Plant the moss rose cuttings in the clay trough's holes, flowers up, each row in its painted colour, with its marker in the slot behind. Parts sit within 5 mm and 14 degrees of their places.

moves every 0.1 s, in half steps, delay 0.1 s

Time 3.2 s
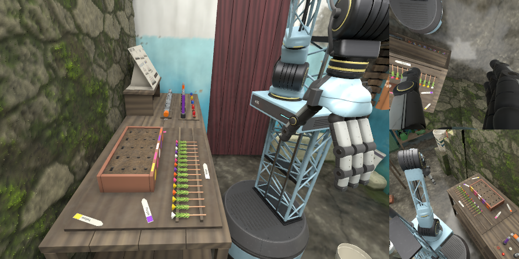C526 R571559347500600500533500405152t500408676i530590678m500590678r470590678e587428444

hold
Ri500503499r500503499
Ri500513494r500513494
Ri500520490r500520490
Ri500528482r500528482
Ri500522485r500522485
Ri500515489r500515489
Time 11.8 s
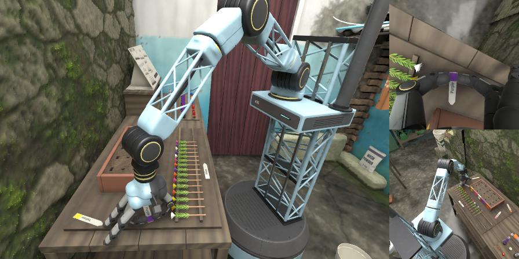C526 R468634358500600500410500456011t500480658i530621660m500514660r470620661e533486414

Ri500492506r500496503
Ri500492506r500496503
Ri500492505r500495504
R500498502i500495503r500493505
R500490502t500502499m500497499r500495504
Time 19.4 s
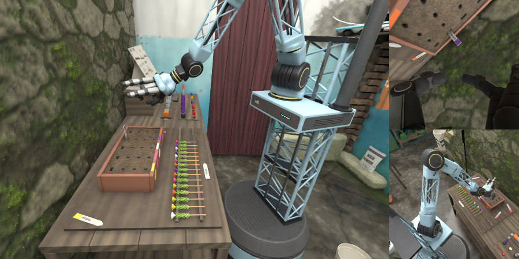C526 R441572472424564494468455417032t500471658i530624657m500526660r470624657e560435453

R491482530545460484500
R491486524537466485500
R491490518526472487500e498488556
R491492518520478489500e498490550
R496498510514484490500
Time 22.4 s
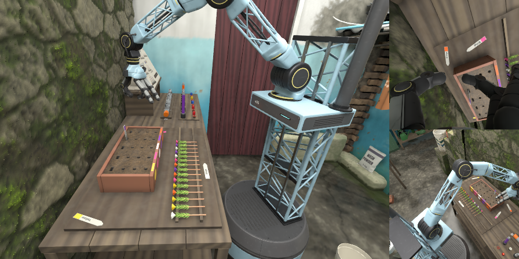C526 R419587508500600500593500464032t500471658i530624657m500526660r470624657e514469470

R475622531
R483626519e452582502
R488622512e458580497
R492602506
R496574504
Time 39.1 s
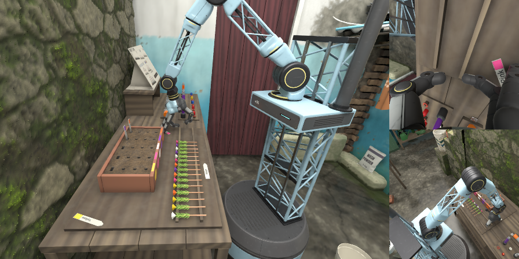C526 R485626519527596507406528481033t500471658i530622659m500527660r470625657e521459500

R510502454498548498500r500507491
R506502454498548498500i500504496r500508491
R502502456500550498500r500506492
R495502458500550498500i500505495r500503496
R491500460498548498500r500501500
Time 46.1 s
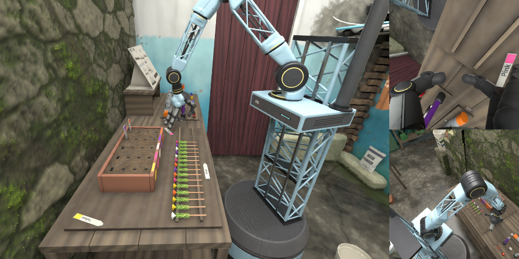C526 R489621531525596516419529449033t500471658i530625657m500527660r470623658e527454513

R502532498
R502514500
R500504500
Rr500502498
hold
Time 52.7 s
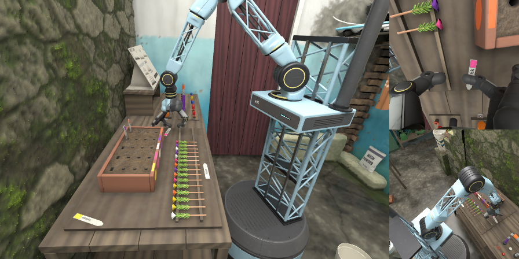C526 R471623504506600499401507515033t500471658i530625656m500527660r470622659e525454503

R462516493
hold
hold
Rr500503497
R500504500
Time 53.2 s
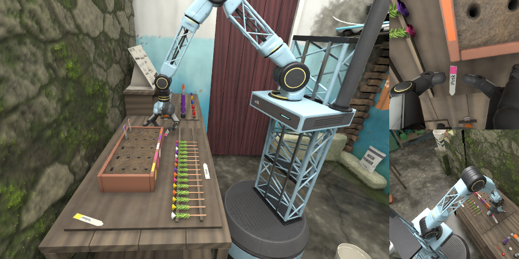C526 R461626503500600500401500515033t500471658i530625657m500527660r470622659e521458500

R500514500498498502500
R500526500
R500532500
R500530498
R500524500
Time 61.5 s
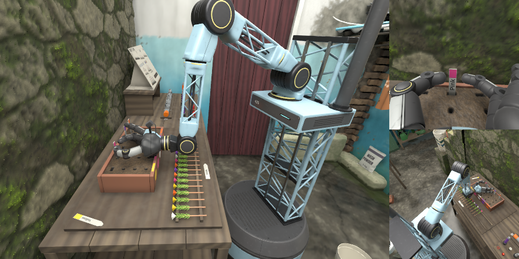C526 R428602418400504493493501600032t500471658i530624657m500526660r470624657e514486441

R532454439500500498500e539456473
R523452419506496488500
R511458412515488476500
R499468424523480467500e541422531
R494478434527474463500
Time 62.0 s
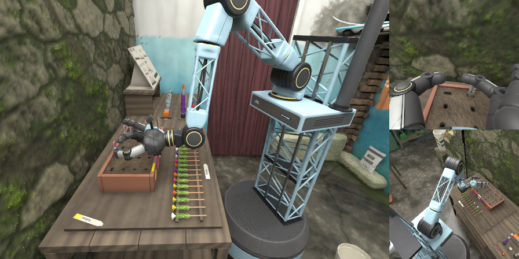C526 R432592399403519487486493599032t500471658i530624657m500526660r470624657e525470440

R494484440531470463500
R496488440533466465500
R496492442535462467500
R492498446537458469500
R490500446539454471500
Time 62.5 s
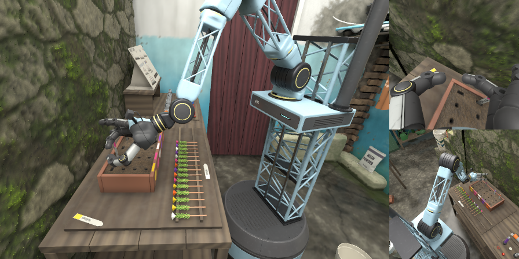C526 R431590384418549472456475586032t500471658i530624657m500526660r470624657e532459444

R490506444543448475500
R490512442547440478500
R492520444549434482500
R490526448549430486500
R490532454546428488500
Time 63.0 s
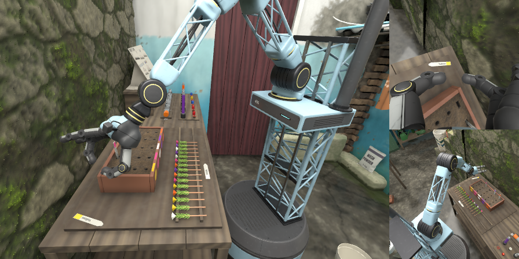C526 R429595367450579464414459529032t500471658i530624657m500526660r470624657e533461440

R490538456546426490500
R493544460544424490500
R493550464542422491500
R491556472538422491500
R493560474536422491500
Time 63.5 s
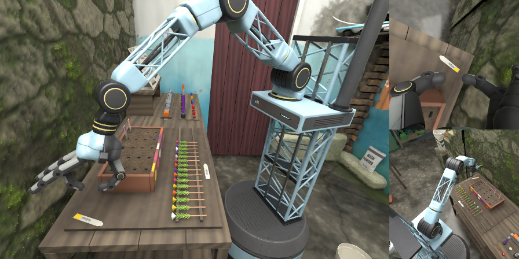C526 R427607357480595476418470451032t500471658i530624657m500526660r470624657e519482436

R497562478532426491500
R497562484530432491500e476618453
R496562490526436489500e490622442
R498556490522446491500
R500544492518458493500
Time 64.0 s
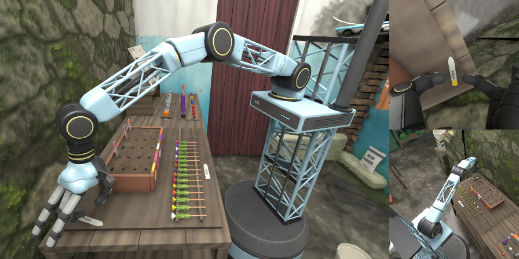C526 R427622354498600494458493409032t500471658i530624657m500526660r470624657e513508427

R500522498510478496500
hold
R500498500500500502500
hold
hold
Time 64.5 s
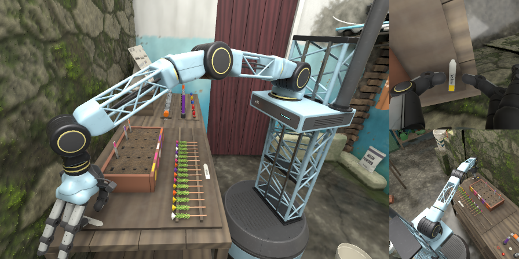C526 R427626353500600500472500404032t500471658i530624657m500526660r470624657e513521422

R498512502
R496524504
R498534504
R500532502
R500524500
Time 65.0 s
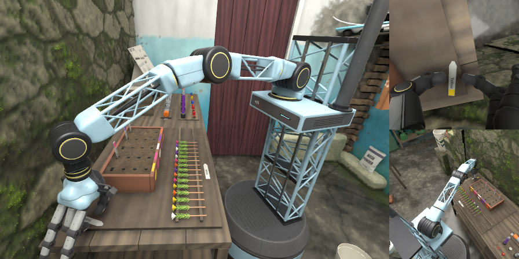C526 R426632354500600500471500404032t500471658i530624657m500526660r470624657e512524422

R498516500
hold
R500506502
Rt500502500m500499500
Rt500505500m500496500
hold
Rm500496500
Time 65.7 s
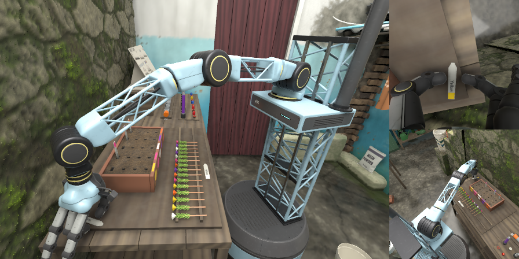C526 R426634354500600500471500404028t500473657i530624657m500524659r470624657e512527421

Rt500503501m500496501
Rm500496501
Rt500503501m500496501
Rt500503500m500495500
Rt500504500m500495500
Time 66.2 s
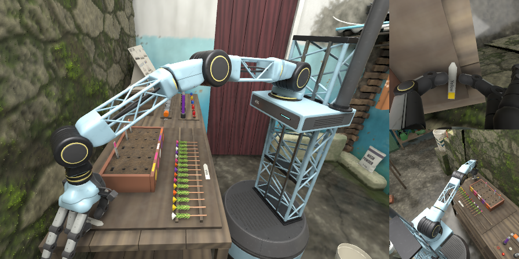C526 R426634354500600500471500404019t500476658i530624657m500519660r470624657e512527421

Rt500504500m500495500
Rt500504500m500496500
Rt500504500m500496500
Rt500499500m500499500
Rt500501499i500497503m500497498r500495504
Ri500494505r500493506
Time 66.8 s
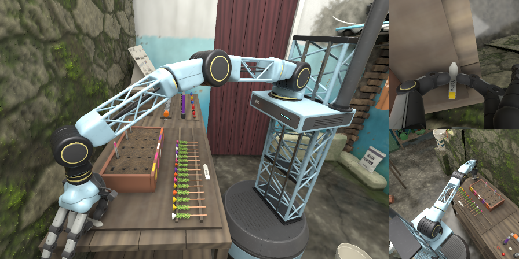C526 R426634354500600500471500404011t500480658i530624657m500514660r470624657e512526421

Rt500502499i500493506m500496498r500493506
Ri500492506m500496499r500492506
Ri500492506r500492506
Ri500492506r500492506
R502502500i500493505r500492505
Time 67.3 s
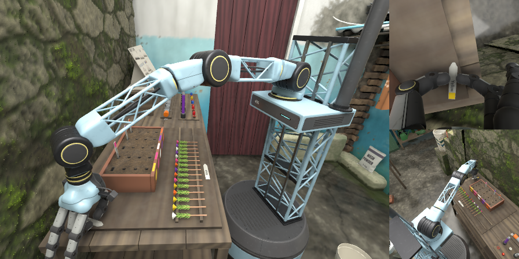C526 R426634354500600500471500404011t500480657i530614665m500514659r470613666e512527421

R502498500500498500500i500493505
R502490502500494500500
R508480506500474500500
R516474513500452500500i500498501r500499501
R531476523500434498500
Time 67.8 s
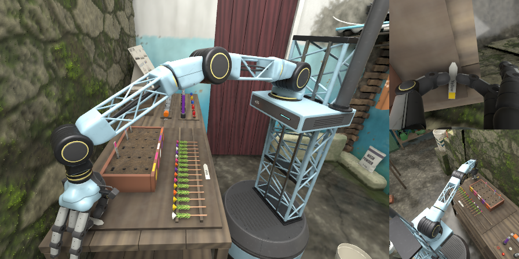C526 R427632354500600500479500402011t500480658i530607671m500514660r470606670e512523422

R545482534500424498500
R557488542500418500500
R566492546500412500500
R563500544500410498500
R551508536500412498500
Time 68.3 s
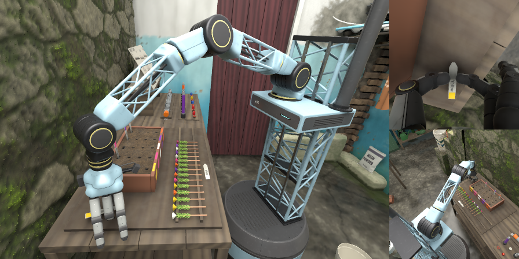C526 R441628364499600500555501417011t500480658i530605671m500514660r470605671e512498435

R531518523500432498500
R516520511500458498500
R504522504500480498500
R500518502
R500512502t500501500m500498499
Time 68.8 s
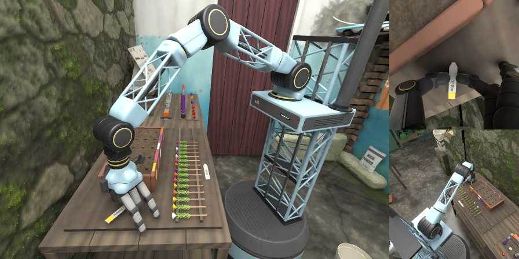C526 R447632368500600500586499449011t500480658i530607670m500514660r470605671e509497440

Rt500499500m500501500
hold
hold
R502506500t500498500m500502500
Rt500497500m500503500
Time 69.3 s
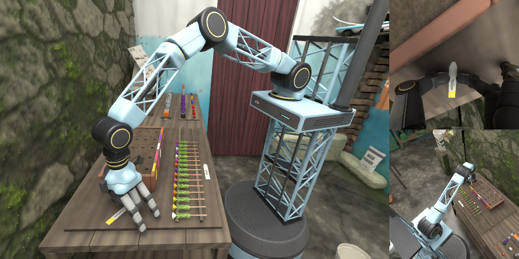C526 R447633368502600499586498449013t500479658i530608669m500515660r470605671e509498440

Rt500494500i500500501m500507500r500503498
Rt500492500i500508495m500511500r500511493
Ri500513490r500515490
Rt500497500i500513490r500514490
Ri500511490r500509493
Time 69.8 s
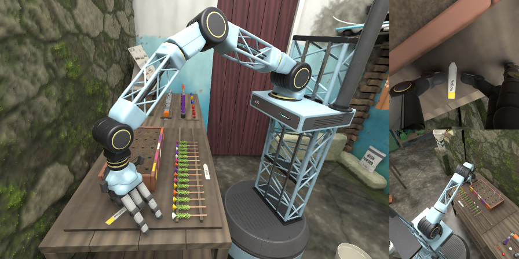C526 R447634369501600500586499449030t500471658i530617663m500525660r470617664e509498440

Ri500506494r500505495
Ri500502498r500503497
Rr500503497
Rr500503497
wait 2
R500488500r500503497
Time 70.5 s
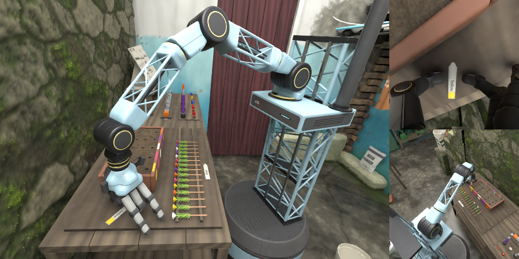C526 R447634368500600500586500448032t500471658i530625657m500526660r470619662e509498439

R498476498500506500500r500503497
R492460488500528500500
R487456478500554500500r500506495
R483458471500576500500
R481468471502590500500
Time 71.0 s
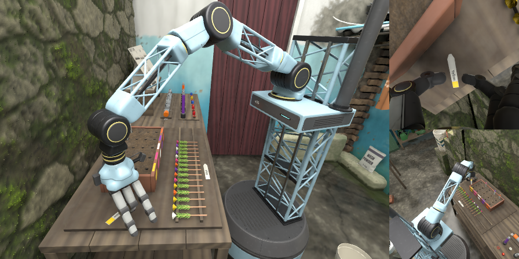C526 R444624365500600500562500422032t500471658i530625657m500526660r470621660e513494435

R481476473502594500500
R485482475500594500500
R487488480500594500500
R487492484500594502500
R488500486500594502500
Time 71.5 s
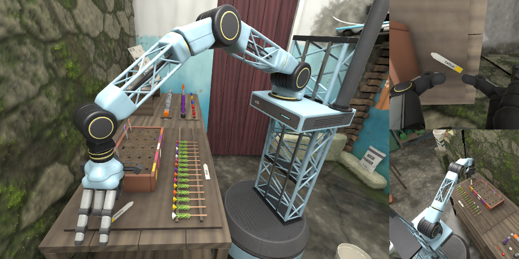C526 R440620359500600500489500401032t500471658i530625657m500526660r470624657e517496427

R490502490500594500500
R492504492500594500500
R494510494502594500500
R496512496502594500500
R496514498500594502500
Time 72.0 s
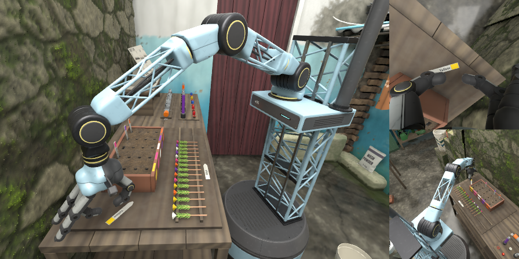C526 R438622356501600500412501452032t500471658i530625657m500526660r470624657e521501418

R496512498500594502500
R500514498500594500500
R498516500500594500500
R500514502500582500500
R500508500500566502500
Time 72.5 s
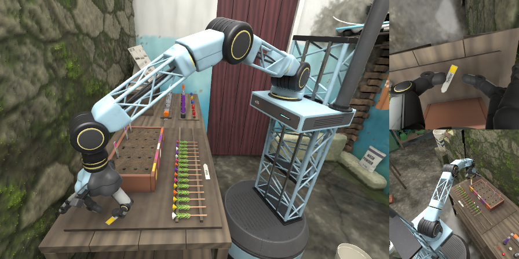C526 R438626356501600500406501534032t500471658i530625657m500526660r470624657e524505412

R500504500500542502500
hold
R500500502500502500500
hold
R500500500
R498508500
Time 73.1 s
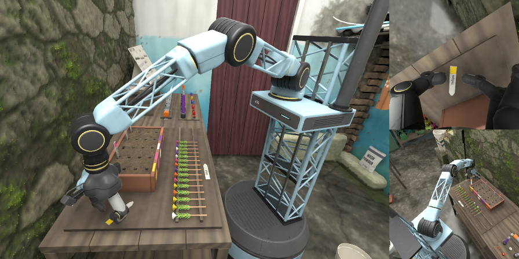C526 R438626356500600500414500551032t500471658i530625657m500526660r470624657e525505411

R498520500
R500532502
R500534502
R500528500
R500518500
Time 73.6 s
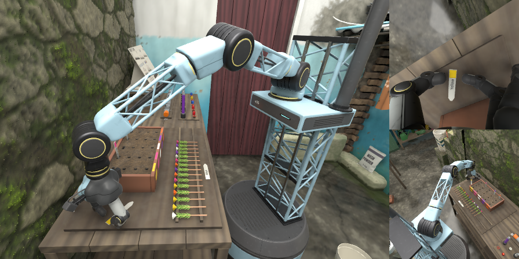C526 R437633356500600500414500550032t500471658i530625657m500526660r470624657e524510410

R502510500
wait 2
Rt500502501m500499501
Rt500505501m500496501
Rt500505500
R500504500m500495500
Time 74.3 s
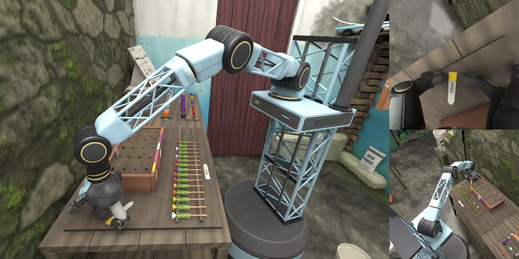C526 R438634356500600500414500550028t500473658i530625657m500524660r470624657e524510410

Rt500503500m500495500
Rm500495500
Rt500503500m500496500
Rt500503500m500496500
R500504500502500500500t500504500m500496500
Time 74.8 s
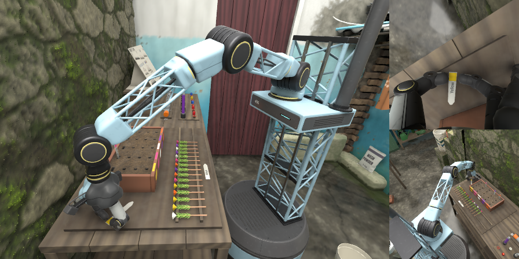C526 R438634356500600500414500550018t500477658i530625657m500518660r470624657e524510410

Rt500504500m500496500
Rt500504500m500496500
Rt500504501m500496501
Rt500499500m500499500
Rt500501499i500495504m500497498r500497502
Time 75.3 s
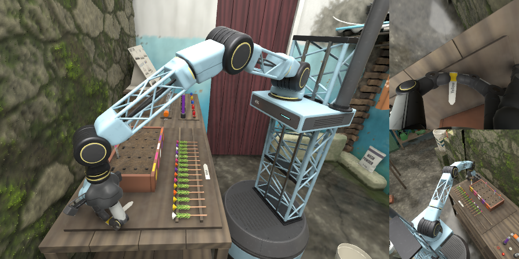C526 R438634356500600500414500550010t500481658i530625657m500514660r470624657e524511410

Ri500493506r500494505
R500504502t500503499i500493506m500496498r500493506
Ri500493506r500492506
Ri500492506r500492506
hold
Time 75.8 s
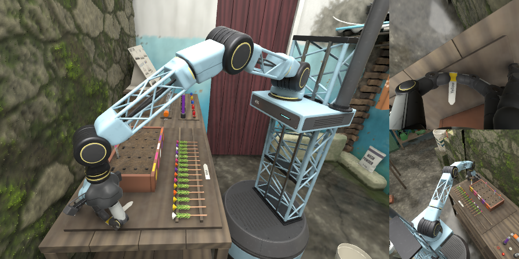C526 R437634356499600501414499550011t500480658i530619662m500514660r470618662e524511410

R502502500i500492506r500492506
R502496500t500502499i500492506m500496499
R502480502r500494504
R502446504i500496503m500497499r500498501
R498412508498500500500i500499500
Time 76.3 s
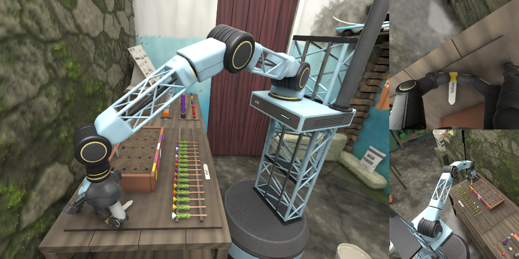C526 R438631356499600501414499550010t500480658i530611668m500514660r470611668e525507410

R496392514494500506500i500502498e530412513
R495392520490502512500i500503498
R497404524485506520500i500503498r500502499
R495420530481508525500i500502498
R497432534479508529500i500501499r500502499
